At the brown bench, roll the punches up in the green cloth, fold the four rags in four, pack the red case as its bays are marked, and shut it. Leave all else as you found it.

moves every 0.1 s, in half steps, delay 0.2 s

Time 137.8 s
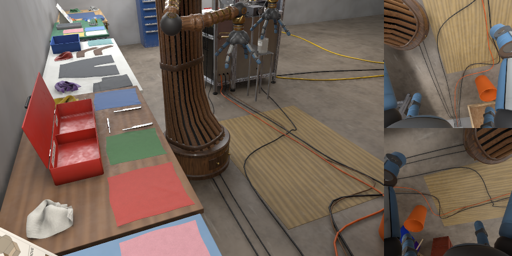C531 R562631667500600500563500578195t500390679i646500657m500609679r356500660e470566617 L636620784500600500563500578195t500610679i646500657m500390679r354500657e634535887

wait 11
B503497504
B512489514
B524480527
B531475535
B530476533
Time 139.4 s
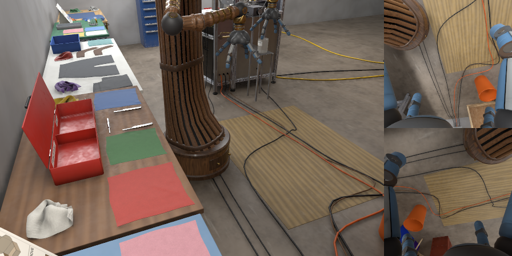C531 R564630667500600499561500579195t500390679i646500657m500609679r356500660e474566614 L636620785500600500562500579195t500610679i646500657m500390679r354500657e632535887

B521482523
B510491511
B506494503
B511489502
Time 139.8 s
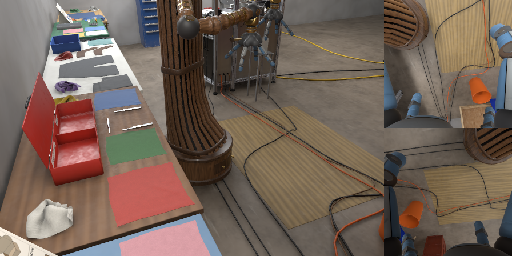C531 R577631657500600500554500584195t500390679i646500657m500609679r356500660e492566598 L639620781500600501555500584195t500610679i646500657m500390679r354500657e626535884

B520479505
B530469507
B538461508
B543457509
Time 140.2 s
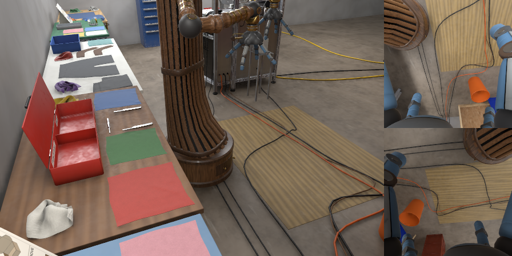C531 R579629655501600499553500585195t500390679i646500657m500609679r356500660e496566590 L638619780500600500553500585195t500610679i646500657m500390679r354500657e625535879

B545455509
B544455510
B542456510
B538460509
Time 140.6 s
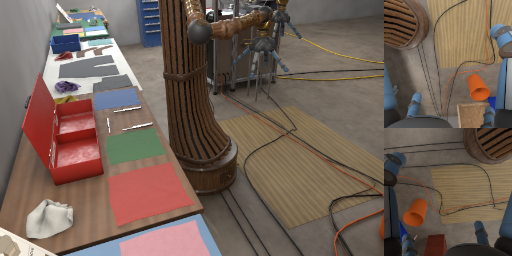C531 R589631627500600500551500586195t500390679i646500657m500609679r356500660e506566565 L645620754500600501551499586195t500610679i646500657m500390679r354500657e629535856

B534466507
B528472506
B520479504
B511488503
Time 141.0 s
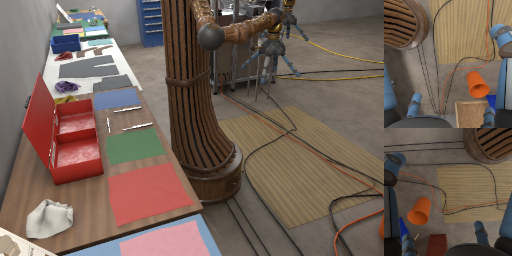C531 R597631607500600500548500588195t500390679i646500657m500609679r356500660e516566542 L650620735500600501548500587195t500610679i646500657m500390679r354500657e630535836

hold
hold
hold
hold
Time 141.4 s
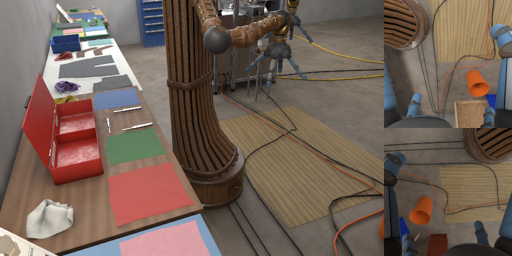C531 R601631599500600500547500588195t500390679i646500657m500609679r356500660e520566533 L652620727500600501548499588195t500610679i646500657m500390679r354500657e631534830

hold
hold
hold
hold
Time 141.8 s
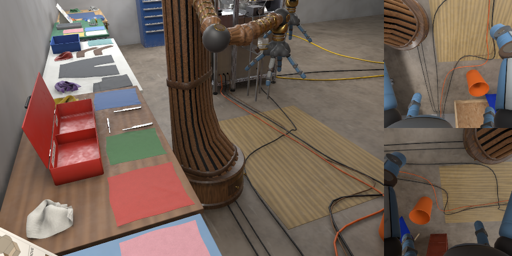C531 R601631600500600500547500588195t500390679i646500657m500609679r356500660e520566534 L652620729500600500548500588195t500610679i646500657m500390679r354500657e631535830

hold
hold
Ri499500501r498500498
Ri491500508r506500505
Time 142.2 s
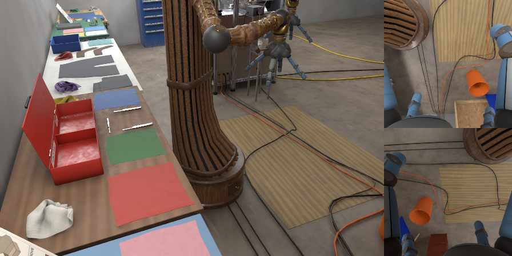C531 R601631600500600500547500588195t500390679i646500657m500609679r356500660e520566534 L652620728500600500548500588195t500610679i646500657m500390679r354500657e631535829

Ri479500515r519500513
Ri469500518r523500514
Ri472500514r524500512
hold
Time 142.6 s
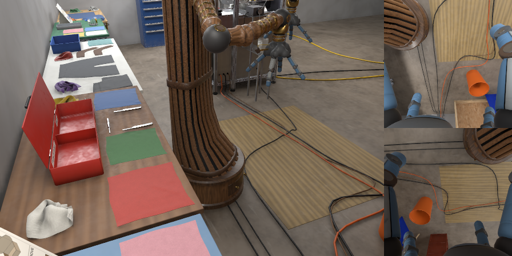C531 R601631600500600500547500588195t500390679i637500665m500609679r365500667e520566534 L652620729500600500548500588195t500610679i646500657m500390679r354500657e631535829

Ri493500503r508500502
hold
hold
R498490499t500505500i494500500m500495500r505500500
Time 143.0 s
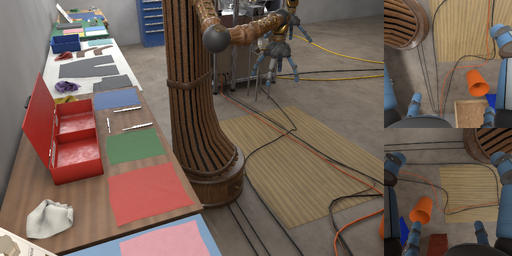C531 R601631600500600500547500588195t500390679i610500679m500609679r390500679e520566534 L652620729500600500548500588195t500610679i646500657m500390679r354500657e631535829

R498482499t500511500i489500500m500490500r511500500
R497484501t500511500i488500500m500489500r512500500
R496494500t500509500i489500500m500489500r511500500
Rt500506500i489500500m500489500r511500500
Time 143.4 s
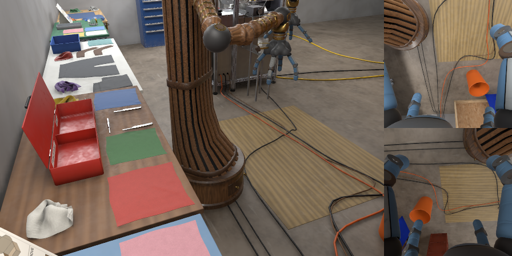C531 R601628600500600500548500588183t500398679i601500679m500602679r399500679e520565534 L652620729500600500548500588195t500610679i646500657m500390679r354500657e631535829

Rt500505500i489500500m500489500r511500500
Rt500506500i489500500m500489500r511500500
Rt500507500i489500500m500489500r511500500
R496498499t500508500i489500500m500489500r512500500
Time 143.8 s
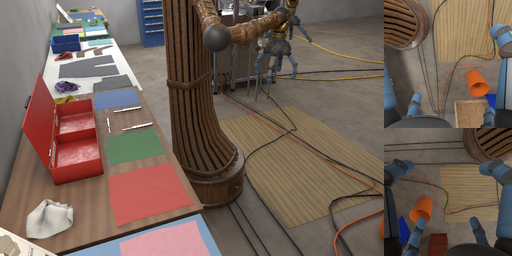C531 R601628600500600500547500588161t500407679i587500679m500588679r412500679e520565533 L652620729500600500548500588195t500610679i646500657m500390679r354500657e631535829

R494496498t500508500i488500500m500489500r512500500
R492496499t500509500i488500500m500489500r512500500
R494498500t500509500i488500500m500489500r512500500
Rt500509500i488500500m500488500r512500500
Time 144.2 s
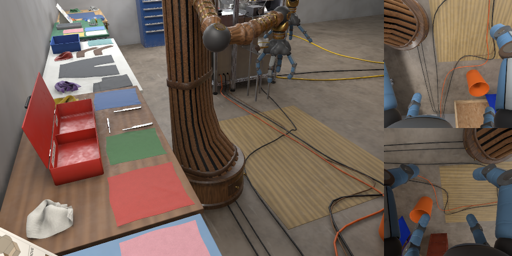C531 R600628600500600500547500588138t500417679i573500679m500575679r426500679e520565533 L652620729500600500548500588195t500610679i646500657m500390679r354500657e631535829

Rt500509500i488500500m500488500r512500500
Rt500510500i488500500m500488500r512500500
Rt500512500i488500500m500487500r512500500
Rt500512500i488500500m500487500r513500500
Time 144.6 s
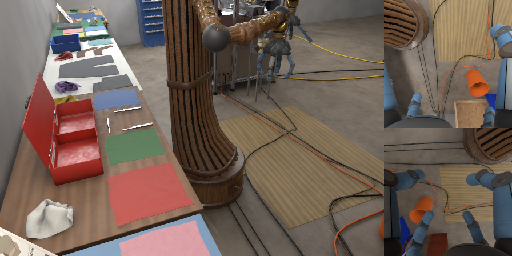C531 R600628600500600500547500588112t500429679i559500679m500561679r441500679e520565533 L652620729500600500548500588195t500610679i646500657m500390679r354500657e631535829

Rt500512500i494500500m500494500r506500500
Rt500513500i495500500m500494500r505500500
Rt500513500
Rt500504499i491500498m500490498r509500498
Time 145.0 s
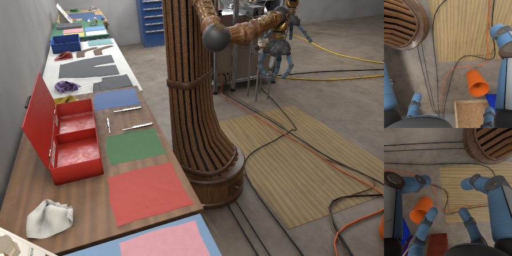C531 R600628600500600500547500588084t500445679i547500679m500548679r453500679e520565533 L652620729500600500548500588195t500610679i646500657m500390679r354500657e631535829

Rt500502500i499500500m500499500r501500500
Rt500502500m500501500
hold
R499498502
R503496503503500499500
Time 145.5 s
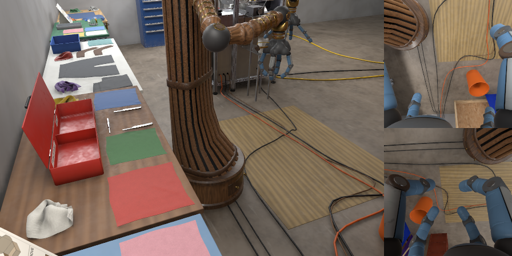C531 R600628600500600500547500588070t500453679i543500679m500543679r457500679e520565533 L652620729500600500548500588195t500610679i646500657m500390679r354500657e631535829

R505492504503502497500
R505490504e502512505
R506490507503502497500e504516508
R510488508505502498500e504516508
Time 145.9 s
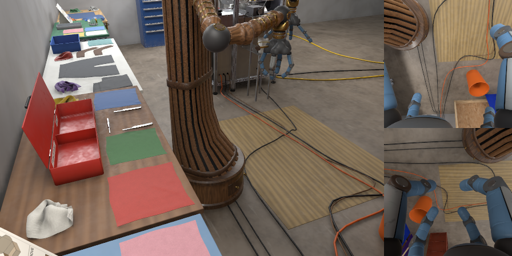C531 R601627600501600501548498588070t500455679i544500679m500545679r456500679e520565533 L652620729500600500548500588195t500610679i646500657m500390679r354500657e631535829

R512486509506502496500e503518510
R513484511506502496500e503520510
R513482511506504496500e505520510
R515480510507504494500e504522512
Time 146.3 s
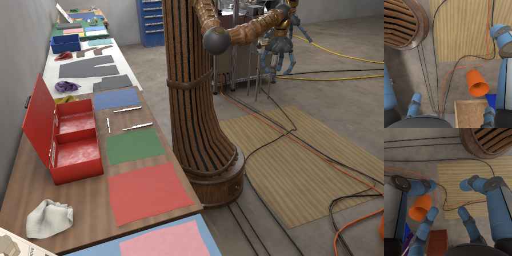C531 R604624602503600504549495587070t500455679i544500679m500545679r456500679e520569535 L652620729500600500548500588195t500610679i646500657m500390679r354500657e631535829

R515480510507504494500e502526511
R515478510508506495500e503528514
R515476510509506493500e502530518
R517472511509506493500e502530518
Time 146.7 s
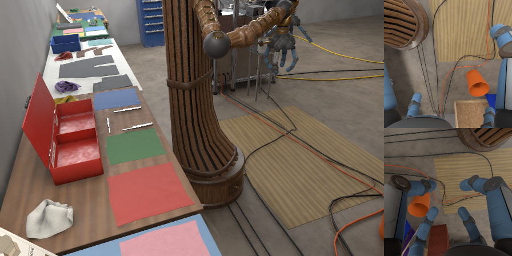C531 R608620604507599509551489585070t500455679i544500679m500545679r456500679e521574538 L652620729500600500548500588195t500610679i646500657m500390679r354500657e631535829

R517472511511506493500e502532518
R516472508511506493500e502536522
R517470506512508492500e504538525
R516468504514508492500e503536527
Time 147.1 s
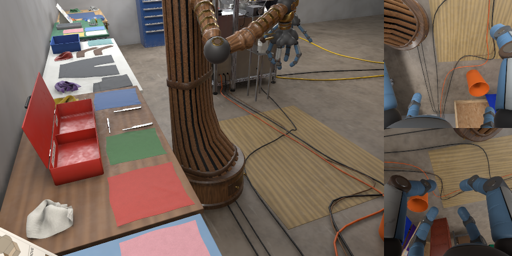C531 R612615607512598516555480581070t500455679i544500679m500545679r456500679e521580541 L652620729500600500548500588195t500610679i646500657m500390679r354500657e631535829

R514468503514508492500e502538529
R513468500514510492500e502538529
R511468498514510492500e503540531
R510468495515510493500e502540535
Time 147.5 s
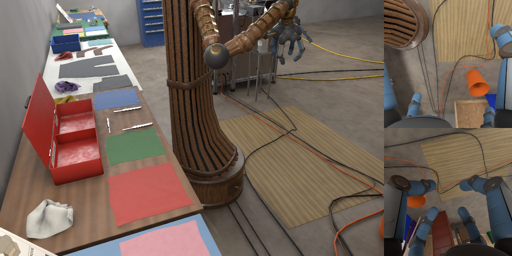C531 R616608608519595524558469576070t500455679i544500679m500545679r456500679e521588547 L652620729500600500548500588195t500610679i646500657m500390679r354500657e631535829

R507470494517510494500e501540537
R504470489517512494500e501540539
R503472486517512494500e500542540
R501472485517512494500e499540542
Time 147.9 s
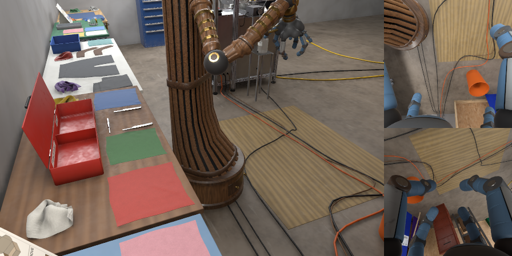C531 R619601608526591534561458567070t500455679i544500679m500545679r456500679e522597554 L652620729500600500548500588195t500610679i646500657m500390679r354500657e631535829

R497474484518512492500e500540547
R496476483520512492500e499542549
R496478483520514492500e501540549
R494478483520514492500e502538552
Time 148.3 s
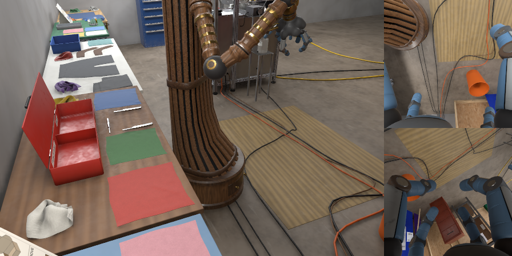C531 R620594605533584543565446554070t500455679i544500679m500545679r456500679e521606564 L652620729500600500548500588195t500610679i646500657m500390679r354500657e631535829

R494478483521512491500e502538556
R494480483524512488500e504538559
R494482483524512488500e503536561
R494482483523512485500e503532561
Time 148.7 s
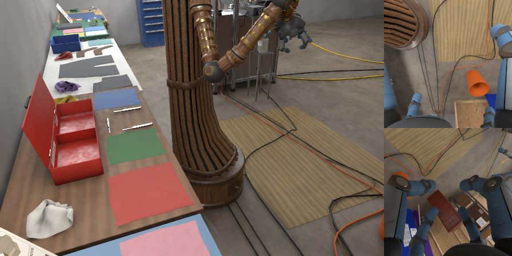C531 R620589602543574552566435538070t500455679i544500679m500545679r456500679e521615576 L652620729500600500548500588195t500610679i646500657m500390679r354500657e631535829

R491484484523512485500e502530563
R489488483523512485500e500530564
R487492482523512485500e495526564
R482498480523514485500e493526566
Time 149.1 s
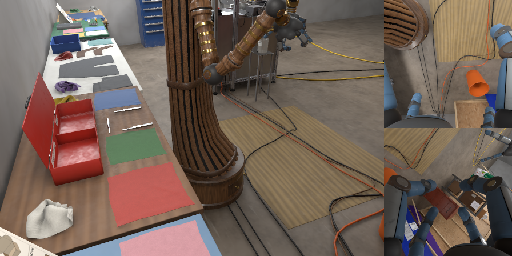C531 R620585598555559559561423520070t500455679i544500679m500545679r456500679e521622589 L652620729500600500548500588195t500610679i646500657m500390679r354500657e631535829

R476506478522514487500e488524566
R472512477521516489500e484522565
R467518473521516491500e480518565
R461524473520516492500e475516566
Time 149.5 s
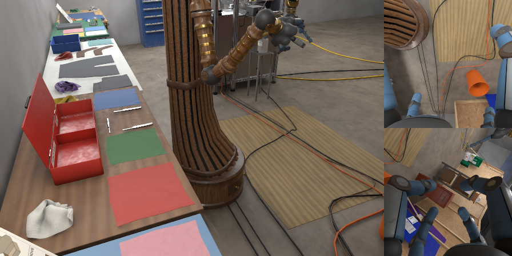C531 R617584594567542562553415500070t500455679i544500679m500545679r456500679e519628604 L652620729500600500548500588195t500610679i646500657m500390679r354500657e631535829

R457530473517518494500e472514564
R452536474517518496500e467512565
R445540475516518497500e464510563
R439544475515520499500e460506562
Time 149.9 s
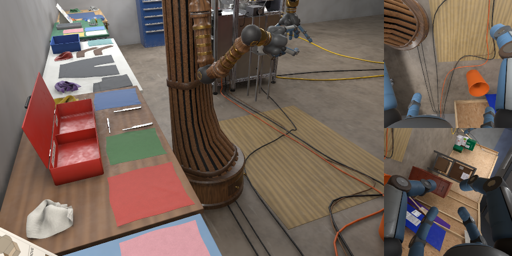C531 R610589588577529557546414481070t500455679i544500679m500545679r456500679e514632619 L652620729500600500548500588195t500610679i646500657m500390679r354500657e631535829

R434548475515520501500e457504559
R429550478514518503500e452500555
R425550478511518504500e448498553
R420550479509520505500e446496552
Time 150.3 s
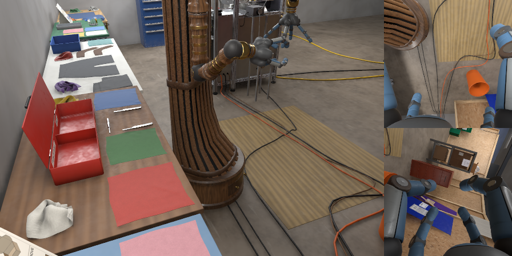C531 R597598583585521548541416464070t500455679i544500679m500545679r456500679e505634633 L652620729500600500548500588195t500610679i646500657m500390679r354500657e631535829

R413550480508520507500e445494550
R409548481507518509500e442490547
R406548484505518510500e437484543
R401550484504518512500e435482544
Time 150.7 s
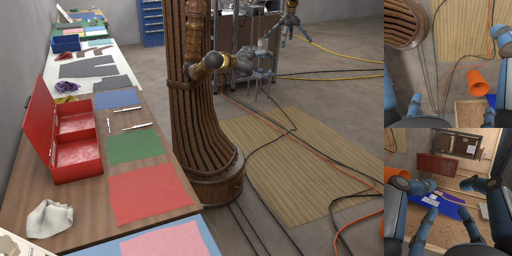C531 R580609578590522537538421452070t500455679i544500679m500545679r456500679e493633645 L652620729500600500548500588195t500610679i646500657m500390679r354500657e631535829

R398550487503518516500e433480541
R398550492499516521500e432476539
R399550496498512523500e434472535
R399550501497510525500e436470534
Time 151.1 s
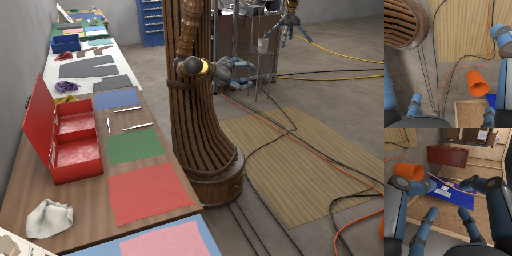C531 R559620574592529525538426444070t500455679i544500679m500545679r456500679e478629655 L652620729500600500548500588195t500610679i646500657m500390679r354500657e631535829

R401550503496508528500e437470532
R402548504495508530500e438468528
R402546504495506530500e441466527
R402540506495504530500e442464523
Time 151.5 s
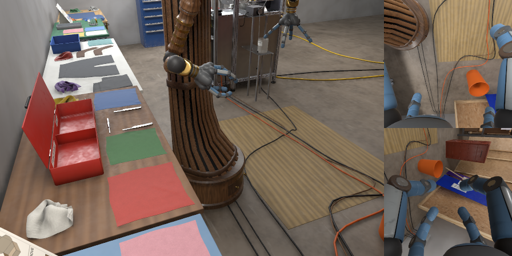C531 R537632574587547516547433443070t500455679i544500679m500545679r456500679e464622663 L652620729500600500548500588195t500610679i646500657m500390679r354500657e632535829

R401536508494502532500e443462521
R399530507494502532500e445460520
R402524506495500530500e449460517
R404520505495500530500e452460514
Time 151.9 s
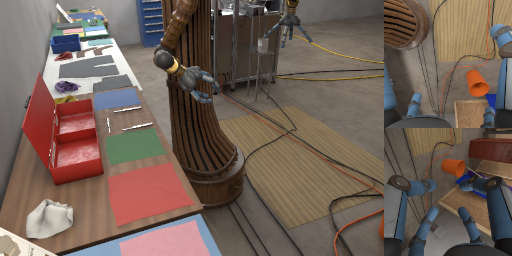C531 R516642575574566512560443443070t500455679i544500679m500545679r456500679e451615668 L652620729500600500548500588195t500610679i646500657m500390679r354500657e632535829

R405516503495500530500e453462512
R408510502495498530500e455462511
R410504501496498528500e458460510
R415500500495498526500e460460509
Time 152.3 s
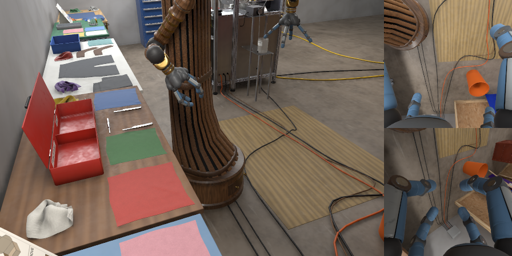C531 R494647577558581509571456445070t500455679i544500679m500545679r456500679e440606672 L652620729500600500548500588195t500610679i646500657m500390679r354500657e632535829

R417496499495498526500e463464508
R420494498495498526500e466464504
R424490497495498524500e467464503
R429488497496498522500e470466501
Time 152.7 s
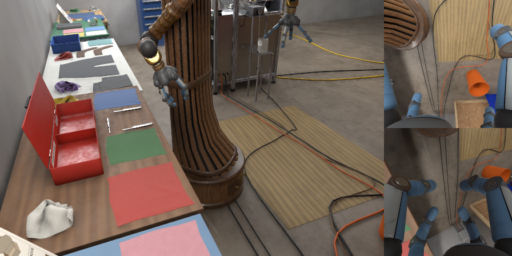C531 R475647577540591506579469448070t500455679i544500679m500545679r456500679e432598674 L652620729500600500548500588195t500610679i646500657m500390679r354500657e632535829

R434486494497496520500e472468500
R438484494497496520500e475468499
R445484494497498518500e477472500
R449484494496498516500
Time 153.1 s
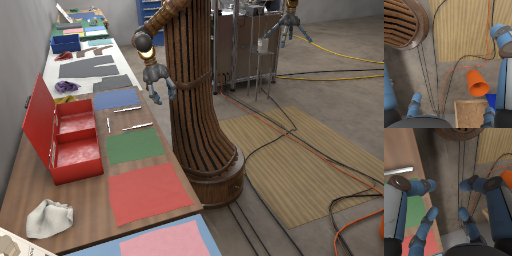C531 R459644576524597504585481451070t500455679i544500679m500545679r456500679e425590674 L652620729500600500548500588195t500610679i646500657m500390679r354500657e632535829

R453484495496498516500
R459484495497498514500
R463484495498498512500
R468486494498498510500
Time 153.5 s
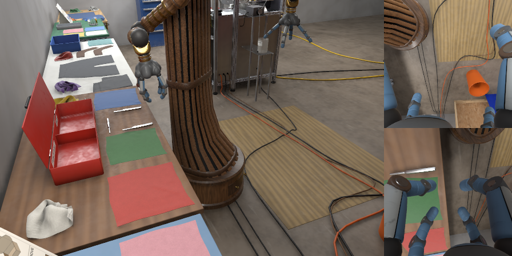C531 R447641575512599502588491453070t500455679i544500679m500545679r456500679e421584675 L652620729500600500548500588195t500610679i646500657m500390679r354500657e632535829

R472490494498498510500
R476492495499498508500
R482492497500498506500
R488494498
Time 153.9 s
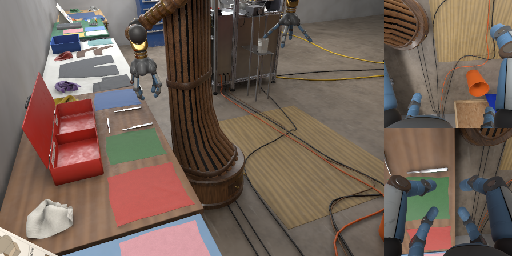C531 R439638574504600500589497454070t500455679i544500679m500545679r456500679e418581674 L652620729500600500548500588195t500610679i646500657m500390679r354500657e632535829

R493496497499500502500
hold
R498500499
hold
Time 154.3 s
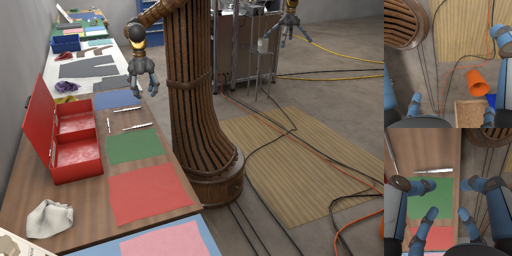C531 R437636573500600500589500455070t500455679i544500679m500545679r456500679e417579674 L652620729500600500548500588195t500610679i646500657m500390679r354500657e632535829

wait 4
R501502498
hold
hold
R498502499t500501500i499500500m500499500r501500500 L496498492500502500500
R494514500e516520502 L488492459497512501500
R490526498t500503500i498500500m500497500r502500500e530540505 L479484424495524502500
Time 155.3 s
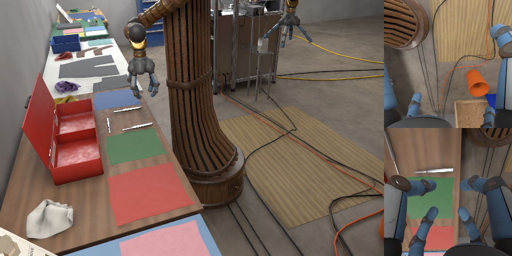C531 R437636573500600500589500455070t500455679i544500679m500545679r456500679e417579674 L652620729500600500548500588195t500610679i646500657m500390679r354500657e632535829

R491532496500498500500t500503499i495500499m500495499r505500499e526532503 L476480405494530504500
R489534494t500502500i498500500m500498500r502500500e512516502 L476480404494532504500
R489534496t500502499i496500499m500497499r504500499 L474482403494532504500
R487532500499498502500t500506498i492500497m500493497r508500497 L474480405494530504500
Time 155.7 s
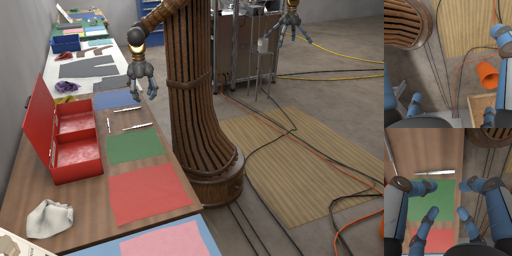C531 R435642573500600500590500456063t500458679i541500679m500541679r459500679e421585675 L647616713497600497563504578195t500610679i646500657m500390679r354500657e642536820

R487530500t500501500i499500500m500499500r501500500 L473480407494530504500
R487532500500498500500t500503499i495500498m500494498r505500498 L472480409492530504500
R489532500t500499502i502500502m500502502r498500502 L473482407492530505500e547500413
R487532500t500501500i498500500m500498500r502500500 L473482407493530506500e545498408
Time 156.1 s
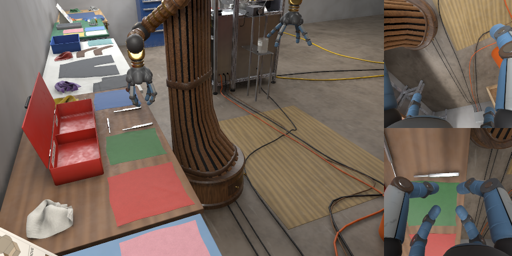C531 R433649573500600500590500457057t500462678i537500677m500538677r463500677e422586676 L642612692493600495579508561195t500610679i646500657m500390679r354500657e656537801

R487532500500498500500t500508497i489500496m500489496r511500496 L475480407492530504500
R488532498t500503500i499500501m500498501r501500501 L473480407492530504500
R487530500t500502499i497500499m500497499r503500499e523526502 L472480409492530504500
R489530500499498502500t500497502i504500503m500505503r496500503e537542503 L474480409492530504500
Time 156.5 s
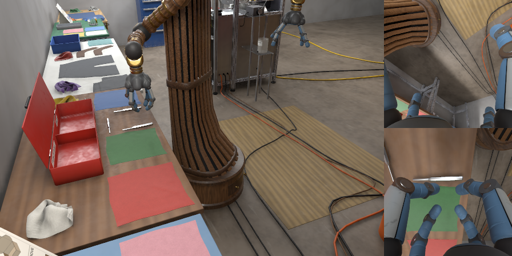C531 R430656573500600500591500458045t500466676i531500676m500531676r469500676e423587676 L636608671488599492591514540195t500610679i646500657m500390679r354500657e666538780

R489530500t500499500i500500501m500500501r500500501e527530502 L474482409492530504500
R489532502500498500500t500505499i492500498m500492498r507500498e511512500 L474482409492530504500
R487532501t500502501i499500501m500499501r501500501 L472480409492530504500
R487530500t500503499i494500497m500494497r507500497 L472480409494528504500e506496404
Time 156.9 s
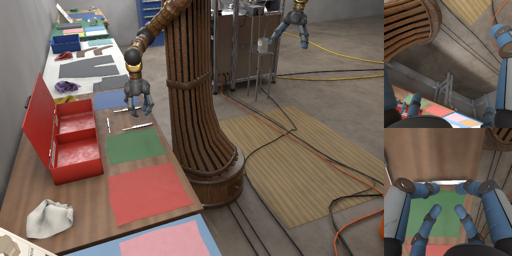C531 R428663572499600500591501459049t500465678i533500678m500533678r467500678e428593676 L630604650483598491597518517195t500610679i646500657m500390679r354500657e672538759

R493528502t500498502i504500502m500504502r497500502 L472480409494528504500e502494404
R497526501t500499501 L474480409492530504500e495498404
R499524502 L473480411492530504500e491500409
R499524502 L474480409492530504500e488498412
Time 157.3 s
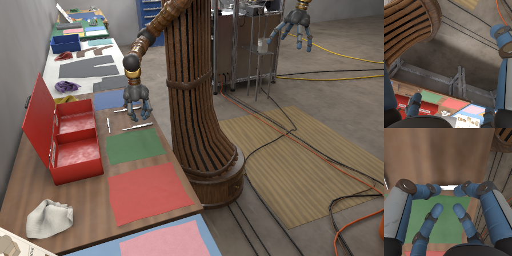C531 R426670572500600500591500459043t500467678i530500678m500530677r471500678e429594676 L624600630478597492597522494195t500610679i646500657m500390679r354500657e673537736

R499526502r499500500 L474480409492530504500e482496406
R499524502 L474480409492530504500e478498411
R499516504 L474480409492528504500e473494411
R499510504 L475482412492528504500e469494412
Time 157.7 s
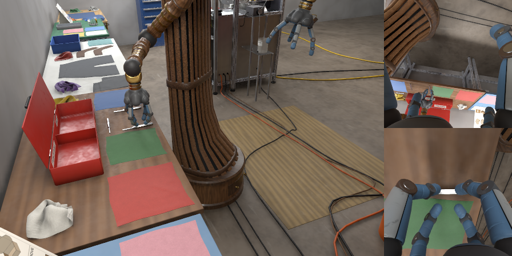C531 R426676572500600500591500459046t500467679i532500679m500533679r468500679e431596675 L619596609473596494592524470195t500610679i646500657m500390679r354500657e670536715

R499508504 L473480411492530504500e463492409
R499506504 L473480411492530504500e458490407
R499506502 L474480409492528504500e453486410
R499506502 L476482416492526504500
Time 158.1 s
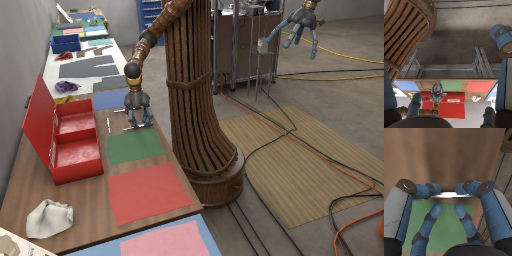C531 R426678572500600500591500459046t500467679i532500679m500533679r468500679e431596675 L613592589468595497582526449195t500610679i646500657m500390679r354500657e663535694

L485488449493516502500
hold
hold
hold
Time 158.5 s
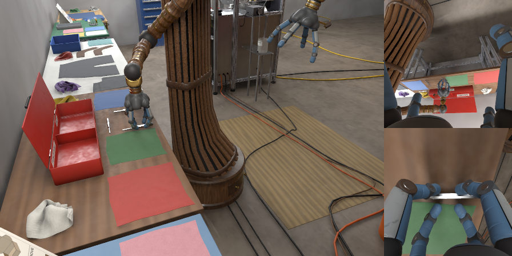C531 R426680572500600500591500459046t500467679i532500679m500533679r468500679e432597675 L608589574465594499572526435195t500610679i646500657m500390679r354500657e653533677

L500498504
hold
L496498499
R499500504 L496494500
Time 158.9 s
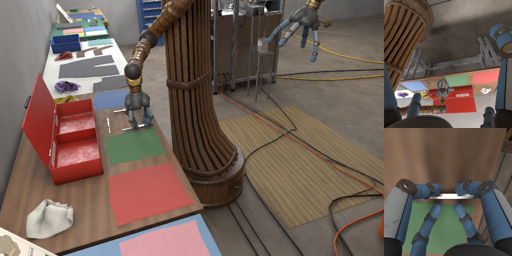C531 R426679572500600500591500459046t500467679i532500679m500533679r468500679e432597675 L609589575466594497572525436195t500610679i646500657m500390679r354500657e654533678

hold
L498496506
hold
hold
